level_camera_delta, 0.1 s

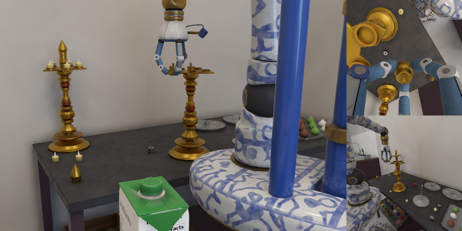R 0 133 1134, -1 100 -1, -61 -1 -79, 26, tips 0 -21 146, 18 10 145, -18 10 145. Base. Camera 443, 0 24 97, 100 0 0

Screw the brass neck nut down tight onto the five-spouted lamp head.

R522461533501455499485t500507497i491496496m509494496 B500500500
